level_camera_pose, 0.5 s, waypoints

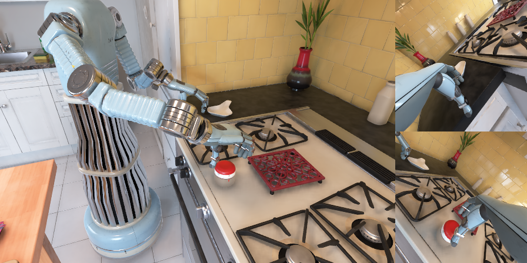R 79 427 550, 0 100 0, 81 0 58, 79, tips 16 42 127, 25 137 127, 6 137 127, -11 138 122, -27 141 106. L -28 496 998, 0 100 0, -100 0 -1, 86, tips 16 -38 127, 25 -140 127, 6 -140 127, -11 -141 123, -27 -144 106. Camera 1428, 0 53 85, 100 0 0
R520607387500600500581500558079t500500500i500500500m500500500r500500500l500500500 L493624499500600500400500499086t500500500i500500500m500500500r500500500l500500500

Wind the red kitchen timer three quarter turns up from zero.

R520616387500600500581500558079t500499500m500499500 L505625501500600500400500499086t500501500m500501500l500500499
